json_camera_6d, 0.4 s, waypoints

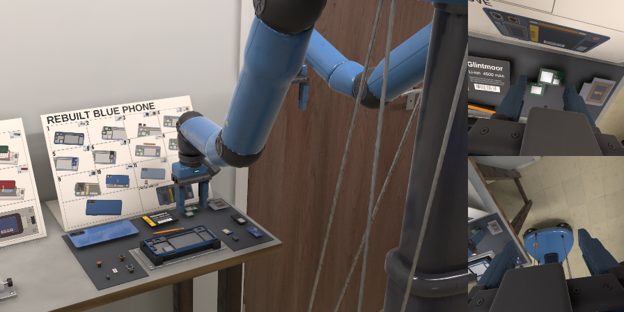R 142 -135 1704, -3 93 37, 93 -11 35, 94. L -113 130 1637, -3 93 37, 85 -17 50, 57. Base. Camera 764, 3 -93 -37
{"right": {"position": [0.142, -0.135, 1.704], "rotation": [-0.362, -0.358, 0.861, 0.932, -0.110, 0.346], "gripper": 0.094}, "left": {"position": [-0.113, 0.130, 1.637], "rotation": [-0.526, -0.333, 0.782, 0.850, -0.174, 0.497], "gripper": 0.057}, "base": [0.000, 0.000, 0.000]}

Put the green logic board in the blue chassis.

{"right": {"position": [0.142, -0.135, 1.704], "rotation": [-0.362, -0.359, 0.861, 0.932, -0.110, 0.346], "gripper": 0.094}, "left": {"position": [-0.113, 0.137, 1.640], "rotation": [-0.523, -0.338, 0.782, 0.852, -0.175, 0.494], "gripper": 0.057}, "base": [0.000, 0.000, 0.000]}
